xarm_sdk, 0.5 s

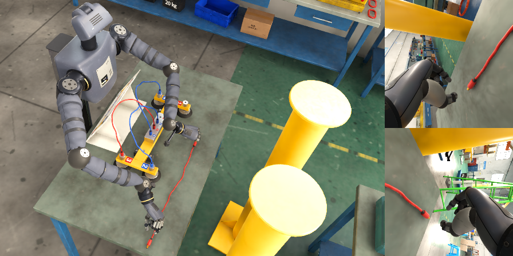R 618 -520 912, 0 -65 -76, 100 -6 6, 15, tips 15 25 124, 15 68 125, 7 43 74, -10 40 66, -21 39 60. L 609 76 903, 11 60 -80, -99 9 -7, 15, tips 15 -26 124, 15 -68 125, 6 -44 74, -10 -40 66, -21 -39 60. Base. Camera 862 -1107 2478, -14 61 -78, 93 35 11
right.set_servo_cartesian([618.1, -519.9, 912.1, 175.7, 40.7, 83.6])
right.set_gripper_position(134)
right.move_thumb(15.0, 25.4, 124.0)
right.move_index(15.4, 67.8, 125.3)
right.move_middle(6.5, 43.4, 74.0)
right.move_ring(-10.0, 40.2, 66.0)
right.move_little(-21.0, 39.1, 59.6)
left.set_servo_cartesian([608.9, 75.6, 902.6, -174.8, 37.0, -91.8])
left.set_gripper_position(137)
left.move_thumb(14.7, -25.6, 124.2)
left.move_index(15.3, -68.3, 125.4)
left.move_middle(6.5, -43.8, 73.9)
left.move_ring(-9.6, -40.0, 66.0)
left.move_little(-21.1, -38.9, 59.7)
base.move(0.0, 0.0, 0.0)

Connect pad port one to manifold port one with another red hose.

right.set_servo_cartesian([622.6, -540.7, 871.6, 170.7, 41.6, 85.1])
right.set_gripper_position(133)
right.move_thumb(15.1, 25.3, 124.0)
right.move_index(15.3, 67.5, 125.3)
right.move_middle(5.7, 43.2, 73.6)
right.move_little(-21.4, 39.1, 59.0)
left.set_servo_cartesian([616.5, 75.7, 872.6, -170.4, 41.5, -88.4])
left.set_gripper_position(135)
left.move_thumb(14.8, -25.1, 124.2)
left.move_index(14.5, -68.3, 125.3)
left.move_middle(6.5, -43.9, 74.2)
left.move_ring(-9.6, -40.1, 65.4)
left.move_little(-20.9, -38.8, 59.8)
